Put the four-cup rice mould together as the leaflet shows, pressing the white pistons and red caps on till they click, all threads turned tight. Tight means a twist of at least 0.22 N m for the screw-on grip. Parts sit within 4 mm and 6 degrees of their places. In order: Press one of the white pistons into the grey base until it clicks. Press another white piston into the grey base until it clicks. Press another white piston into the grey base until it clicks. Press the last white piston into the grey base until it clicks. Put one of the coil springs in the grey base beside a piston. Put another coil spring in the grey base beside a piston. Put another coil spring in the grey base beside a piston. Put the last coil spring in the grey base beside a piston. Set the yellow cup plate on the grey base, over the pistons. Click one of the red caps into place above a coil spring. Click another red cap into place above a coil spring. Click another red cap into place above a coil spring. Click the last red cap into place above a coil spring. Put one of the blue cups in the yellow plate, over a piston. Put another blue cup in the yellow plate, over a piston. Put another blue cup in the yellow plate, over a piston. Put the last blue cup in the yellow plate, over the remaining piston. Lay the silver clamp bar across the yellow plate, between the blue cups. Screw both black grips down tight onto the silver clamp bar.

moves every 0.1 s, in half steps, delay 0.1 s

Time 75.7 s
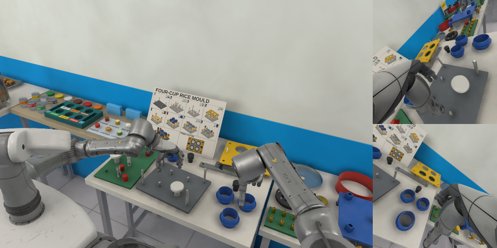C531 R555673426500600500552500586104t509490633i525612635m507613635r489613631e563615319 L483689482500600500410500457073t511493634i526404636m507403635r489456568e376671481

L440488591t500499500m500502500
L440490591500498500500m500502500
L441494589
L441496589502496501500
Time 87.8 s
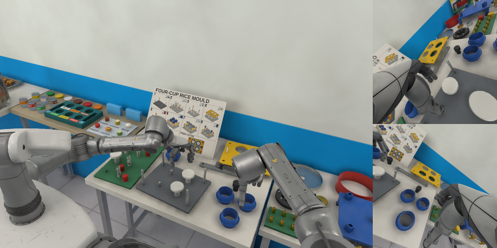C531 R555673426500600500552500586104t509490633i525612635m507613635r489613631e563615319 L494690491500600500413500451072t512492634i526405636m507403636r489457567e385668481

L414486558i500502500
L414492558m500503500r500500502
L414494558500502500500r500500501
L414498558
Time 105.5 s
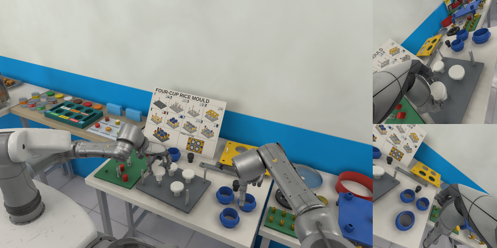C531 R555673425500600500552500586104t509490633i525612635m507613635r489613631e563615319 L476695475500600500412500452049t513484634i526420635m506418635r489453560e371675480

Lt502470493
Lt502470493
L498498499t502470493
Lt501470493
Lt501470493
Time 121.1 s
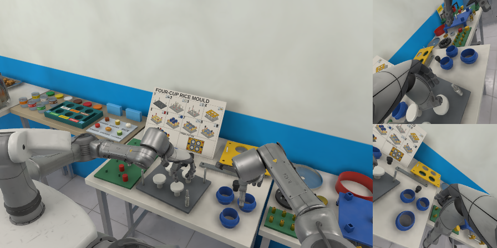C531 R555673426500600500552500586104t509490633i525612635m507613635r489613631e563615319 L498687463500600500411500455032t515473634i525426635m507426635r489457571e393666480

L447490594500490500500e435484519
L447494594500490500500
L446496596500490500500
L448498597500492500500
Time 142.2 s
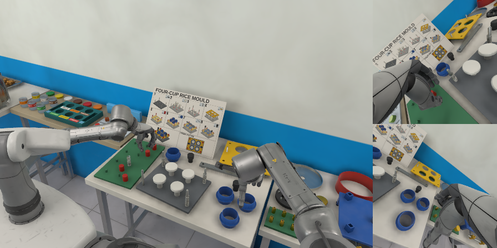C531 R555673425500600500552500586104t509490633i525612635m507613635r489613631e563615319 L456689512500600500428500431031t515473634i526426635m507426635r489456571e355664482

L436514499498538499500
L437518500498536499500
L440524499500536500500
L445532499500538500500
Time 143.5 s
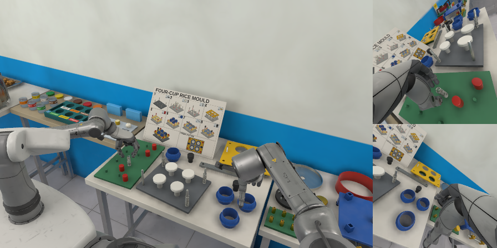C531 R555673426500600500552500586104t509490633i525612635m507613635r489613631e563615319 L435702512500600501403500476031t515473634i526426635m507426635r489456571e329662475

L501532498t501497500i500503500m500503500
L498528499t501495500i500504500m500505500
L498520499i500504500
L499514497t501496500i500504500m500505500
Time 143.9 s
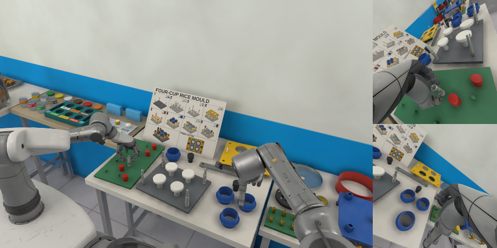C531 R555673426500600500552500586104t509490633i525612635m507613635r489613631e563615319 L435708512500600500403500476023t515469634i526430635m507430635r489456571e329665474

L499508497t501497500i500504500m500505500
Lt501497500i500504500m500505500
L498500499500498500500t501497500i500504500m500505500
Lt501496500i500504500m500505500
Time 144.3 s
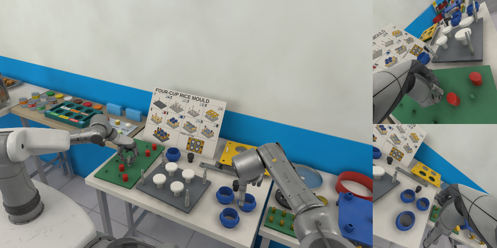C531 R555673426500600500552500586104t509490633i525612635m507613635r489613631e563615319 L435709512500600500403500476016t516466634i526434635m507435635r489456571e329666474

L499498497500498500500i500505500m500505500
L501498498500498500500t500501500i500503500m500505500
L499498497500498500500t501493498i499503499m499503498r500500499
L498498499500498500500t502483494i498506497m499506496r500500497
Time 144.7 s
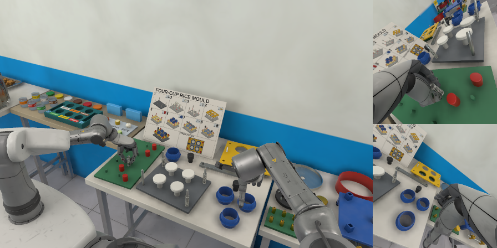C531 R555673426500600500552500586104t509490633i525612635m507613635r489613631e563615319 L436709512500600500403500474011t516465634i526437636m507440636r489456571e329666474

L498488499500498500500t503476491i498509496m499508495
L498470499t502479492i498511496r500500497
L503450490500494500500t501482494i498514495r500500497
L512436475500484500500t501483494i497516494m500504498r500500497
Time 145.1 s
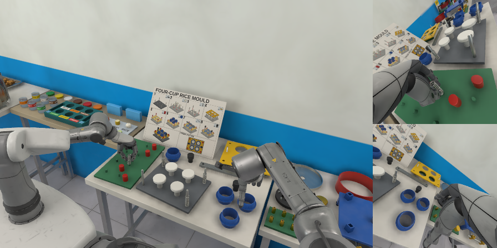C531 R555673426500600500552500586104t509490633i525612635m507613635r489613631e563615319 L435706512500600500404500473005t517460633i526434636m506443633r489456568e329665474

L526432457500476500500t501483494r500500497
L537434438500472500500t501483494i497517494m500504499r500499497
L547442423500470500500t501483494r500499497
L550450416500468500500t500482494r500499497
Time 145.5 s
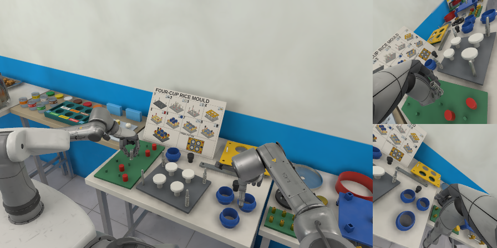C531 R555673426500600500552500586104t509490633i525612635m507613635r489613631e563615319 L443691499500600500412500453004t517460633i527435636m506444633r489455563e335662478

L552458412500468500500t501482493
L552466412499470502500t501481493r500499498
L546478425500474500500t500481493
L534494445500480500500t500482493m500503499r500498499
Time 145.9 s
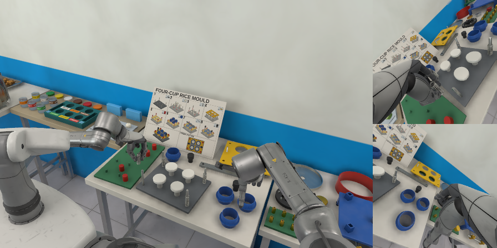C531 R555673426500600500552500586104t509490633i525612635m507613635r489613631e563615319 L453684484500600501423500436004t517460633i527435636m506444634r489455561e348664481

L518504469498488499500t500482493
L504506487t500482493
Lt500482493
L496500498t500482493
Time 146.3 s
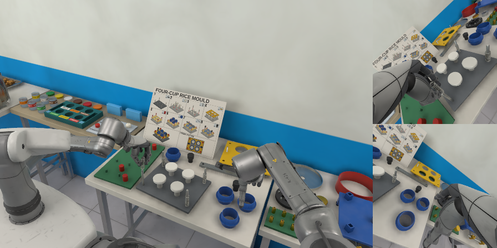C531 R555673426500600500552500586104t509490633i525612635m507613635r489613631e563615319 L457685478500600500428500431004t517460633i527435636m506444634r489453560e357666482

Lt500482493
Lt500482493m500502499
Lt500482493i495517494
L496502500t500482493i495517493
L493506501t500482493
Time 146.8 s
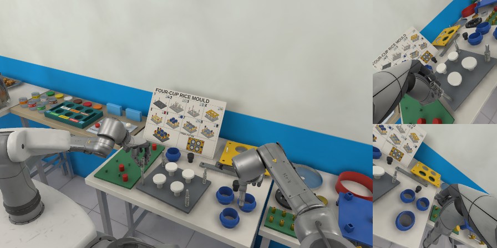C531 R555673425500600500552500586104t509490633i525612635m507613635r489613631e563615319 L457685478500600500428500431005t517460633i526435636m506444634r489453560e357666482

L494510499t500482493
L496510500t500482493
L498510499t500482493
L498510499t500482493
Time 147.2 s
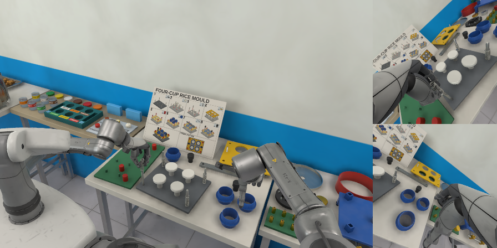C531 R555673425500600500552500586104t509490633i525612635m507613635r489613631e563615319 L456687478500600500428500431005t517460633i525435636m506444634r489453560e356667482

L498508499t499482493
Lt499482493m500501499
Lt499482493
Lt499482493
Lt499482493m500501500
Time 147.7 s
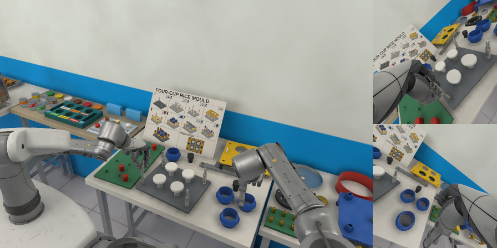C531 R555673426500600500552500586104t509490633i525612635m507613635r489613631e563615319 L456688478500600500428500431005t517460633i525435636m506444634r489453560e356668481

Lt499482493
Rr500491501 Lt499482493
Rr499460495 Lt498482493
Ri501500500r500434467 Lt498482493i497518493
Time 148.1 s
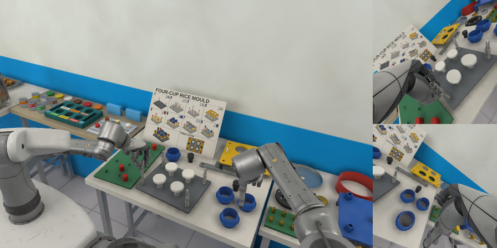C531 R555673426500600500552500586104t509490633i525612635m507613635r489607632e563615319 L456688478500600500428500431005t517460633i525435636m506444634r489453560e356668481

Rr500444446 Lt498482493
Rr502472451 Lt498482493
Rr501495474 Lt498482493
Rr501500490 Lt498482493
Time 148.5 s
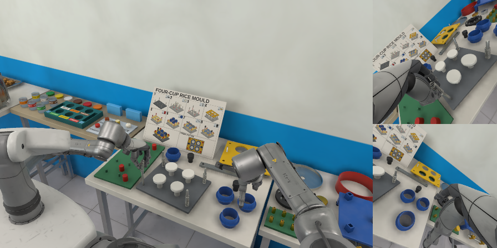C531 R555673425500600500552500586104t509490633i526612635m507613635r489543579e563615319 L456688478500600500428500431005t517460633i525435636m506444634r489453560e356668481

Rr500500495 Lt497482493
R499502511500504500500t501505501i500496501m500497500 L496510498t497482493
R502510532500508500500t501509501i500493501m500493500 L496534498t497482493
R503518557500514500500t502511500i500490500m500490500r500500499 L498558499t497482493e490530488
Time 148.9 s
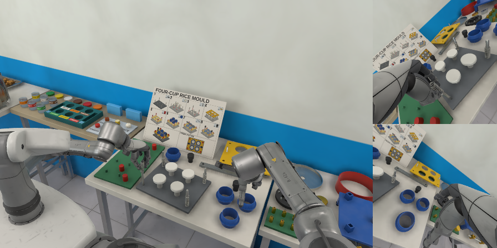C531 R555674428500600500554500584098t509495634i526608636m506610635r489543572e564616323 L456692478500600500428500431005t517460633i525435636m506444634r489453560e355671480

R507526577501518498500t501504500i500491500m500490500e506518592 L499576502t497482493m501500500e488538483
R508530589501520498500t500503500i500498499m500495500e501518601 L497576501500500500500t498491497i499509497m500499500
R509530591501522498500m501500500 L498560499t500499500i500499500
R509532591501524498500t500509500i500498500m500498500r500500499 L499538497t500499500
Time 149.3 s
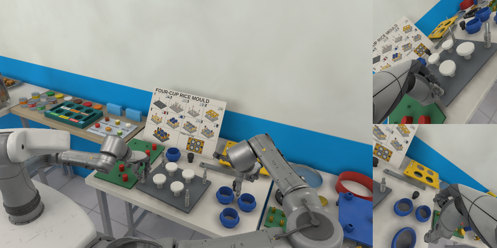C531 R557681446499600500566501575085t510501634i526602635m507601635r489543571e564620343 L456707478500600500428500431006t517462634i525435636m506444634r489453560e352678477

R509532589501524498500t500500499i500498500m500498500r500501500 L498516499500498500500t500500499i500499500m500499500
R509534589501522498500t500501500i500497500 L498492499t500500499i500499500m500498500
R509536589503522499500t500497500i500499500r500500501 L499474497i500498500
R509538589504522497500 L499460497t499504500i499495500m500494501
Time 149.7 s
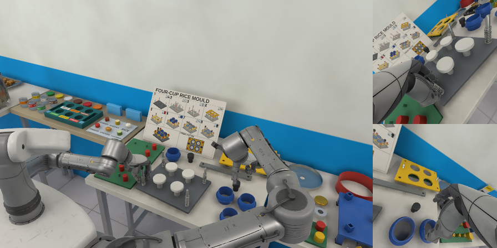C531 R560688466499600499577501563080t511503634i526599635m507599635r489544571e559626364 L456707478500600500428500430010t516463633i525432636m506442634r489453560e353679477

R509538589502522496500i500501500 L498454499t498509500i500493499m500487501r500502505
R509538587501522498500 L496454498t498510501m500487501
R508540580501522498500 L498454499t499505501i501498500r500501506
R508540562502518496500 L498452499r500501506
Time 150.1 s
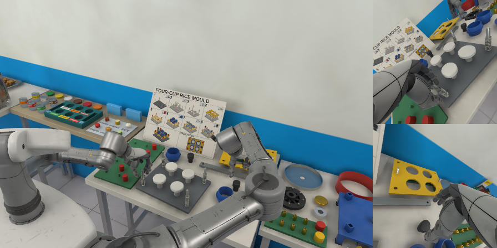C531 R562697485499600499586502550081t511502634i526599635m507599635r489543572e549633385 L456697478500600500428500430029t515472634i525426635m506428635r489455565e354674479

R505534540504514497500 L496450500r500501505
R503522517504508497500 L481446511r500502504
R501508503 L460440527r500501502
L439440542
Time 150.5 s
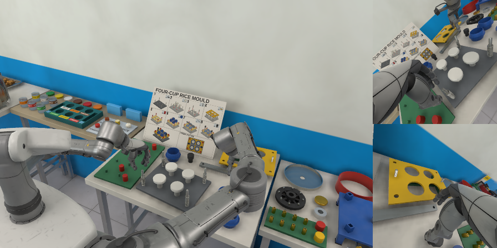C531 R563703490500600500590500544081t511502634i526600635m507599635r489543572e544636392 L453688480500600500428500430028t515472634i525427636m506428635r489456570e354669481

R498496499500500500500 L430446552e422448495
L425454557
L422460559
L422466559
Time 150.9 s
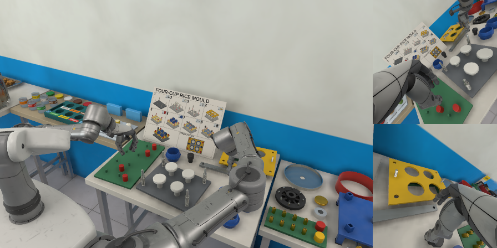C531 R563703491500600500590500544081t511502634i526600635m507599635r489543572e544636392 L436676493500600500428500430028t515472634i525427636m506428635r489457571e333655479

L422470559
L422476559
L423484558502502501500
L435494546
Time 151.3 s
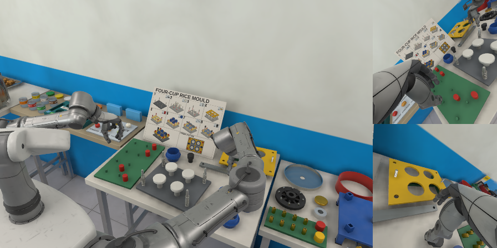C531 R563702491500600500590500544081t511502634i526600635m507599635r489543572e544636392 L422672505500600500428500431028t515472634i525427636m506428635r489457571e321649474

L456506530
L479510516
L493506505
hold
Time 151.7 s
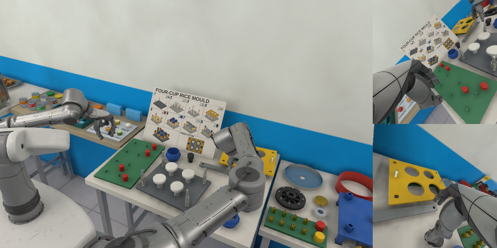C531 R563703491500600500590500544081t511502634i526600635m507599635r489543572e544636392 L413673512500600500428500431028t515472634i525427636m506428635r489457571e312646468

R500498496
hold
hold
L502498496
R502498496 L504498496
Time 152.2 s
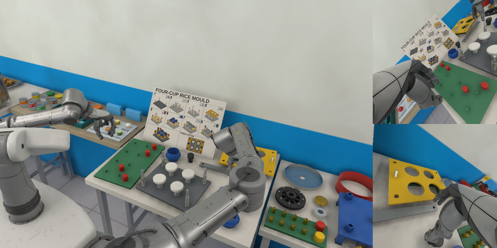C531 R562702491500600500590500544081t511502634i526600635m507599635r489543572e544636392 L413673511500600500428500431028t515472634i525427636m506428635r489457571e312646468

L505498494
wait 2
R500498496
hold
B504500500
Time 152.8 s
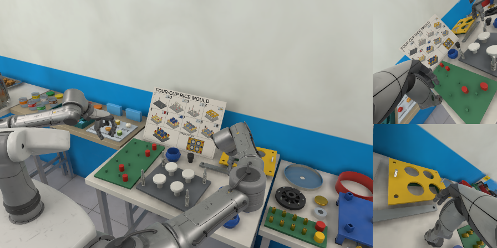C531 R563702490500600500590500544081t511502634i526600635m507599635r489543572e544636392 L414673511500600500428500431028t515472634i525427636m506428635r489457571e313647469

B512500500
B523500501
B533500501
B541500500
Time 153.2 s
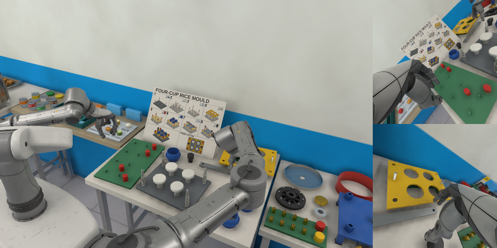C531 R566702496500600500590500545081t511502634i526600635m507599635r489543572e548636400 L417673516500600501428500431028t515472634i525427636m506428635r489457571e318647476

B545500500
B547500501
B546500501
B542500500
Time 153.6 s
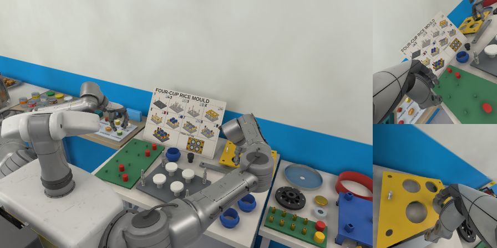C531 R576703513500600500589500545081t511502634i526600635m507599635r489543572e559636417 L427673534500600500428500431028t515472634i525427636m506428635r489457571e327647493

R500496496 B535500500
L498496495 B526500500
B515500500
hold
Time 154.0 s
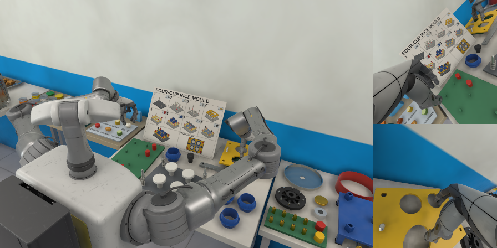C531 R583703525500600500589500545081t511502634i526600635m507599635r489543572e564636425 L434674545499600500428500431028t515472634i525427636m506428635r489457571e332646502

hold
hold
hold
hold
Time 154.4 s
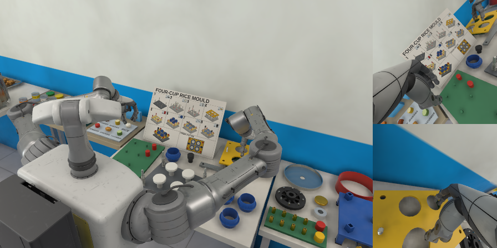C531 R583702525500600500589500545081t511502634i526600635m507599635r489543572e565636426 L433673545500600500428500431028t515472634i525427636m506428635r489457571e333646503

hold
hold
hold
R501512494
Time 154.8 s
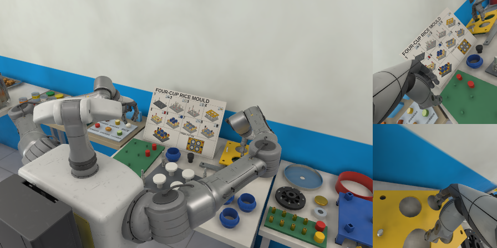C531 R583702525500600500589500545081t511502634i526600635m507599635r489543572e565636427 L434673545500600500428500431028t515472634i525427636m506428635r489457571e333646503

R502528492t500501500i500498500m500498500
R502532492t501504500i500495500m500495500
R501524494i500495500m500495500
R500518496t501504500i500495500m500495500
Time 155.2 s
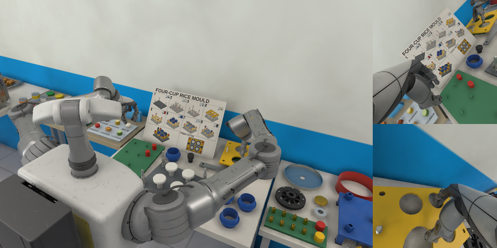C531 R583707524500600500589500545078t511504634i526598635m507597635r489543572e565638426 L434673545500600500428500431028t515472634i525427636m506428635r489457571e333647503

R499512497t501504500i500495500m500495500
Rt501504500i500495500m500495500
Rt501504500i500495500m500495500
Rt501504500i500495500m500495500
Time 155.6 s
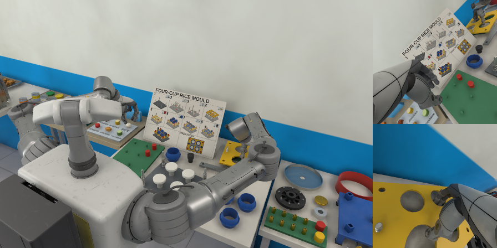C531 R583710524500600500589500545066t512509634i526591635m507591635r489543572e565640426 L434673545500600500428500431028t515472634i525427636m506428635r489457571e333646503

Rt501505500i500495500m500501500
Rt501505500i500495500m500502500
Rt501504500i500495500
Rt501504500i500495500
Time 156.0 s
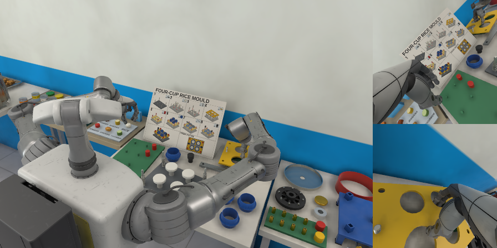C531 R583710524500600500589500545057t513514634i526585635m507590635r489543572e565640426 L434673545500600500428500431028t515472634i525427636m506428635r489457571e333647503

Rt500508499m500495499r500500499
Rt502528495i499487498m500485497r500500497
Rt504545486i498478495m499477494
Rt505546483i498474493m499478493r500500497
Rt505547481i498471492m499474492r500500497
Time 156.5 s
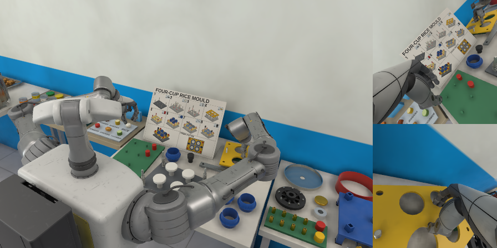C531 R583710524500600500590500545045t514522633i525581635m507585634r489543569e565640427 L434673545500600500428500431028t515472634i525427636m506428635r489457571e333647503

Rt505546481r500500497
R500496496t505546481r500500497
R499480497t505547480r500501497
R501462498t505547480i498474492r500501497
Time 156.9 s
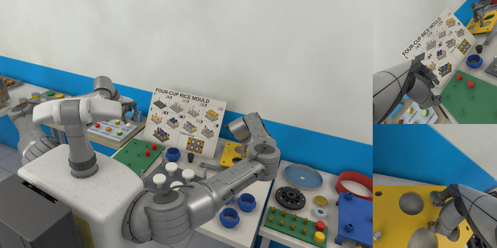C531 R583710524500600500590500545043t514522634i525578635m509584635r489544565e565639426 L434673545500600500428500431028t515472634i525427636m506428635r489457571e333647503

R501456498t504543483i498477493m497478493r500501497
R500462496t505547480i498475492m497476492r500501497
R500476496t505547480
Rt505547480m497475492r500501498
